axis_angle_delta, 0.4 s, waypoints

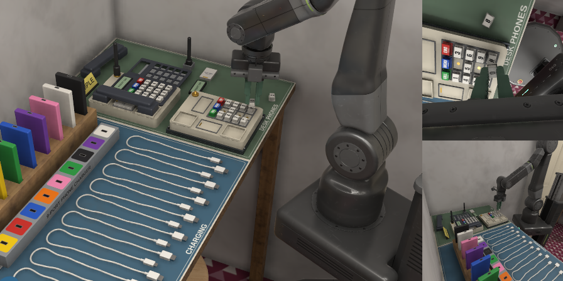R 372 -11 78, 0 0 -100, -76 -65 0, 12. Base. Camera -466 1027 1013, 53 -57 -63, -71 -70 3

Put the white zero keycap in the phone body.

position: -0.3 1.7 -1.2; rotation: 0.02 0.01 -1.00 18.2; gripper: 1.0
base: 0.0 0.0 0.0
